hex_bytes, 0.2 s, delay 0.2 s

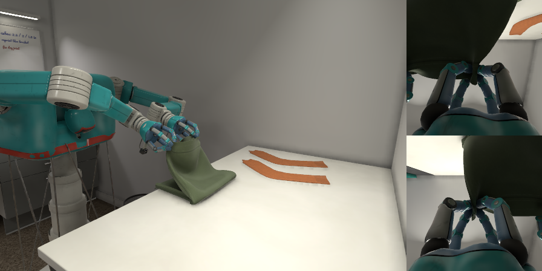R -101 210 809, 78 37 -51, 60 -66 45, 6, tips 0 -10 119, 11 0 119, 0 10 119, -9 0 119. L -25 209 926, 77 36 -52, 18 66 73, 5, tips 0 9 120, 10 0 119, 0 -9 120, -6 0 118. Base. Camera 1177, 0 21 98, 100 -2 0

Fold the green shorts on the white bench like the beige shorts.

8067F67F7800800800FFF80080080080080080080080080080080080080780C7FD800800800FFF800800800800800800800800800800800800800800800
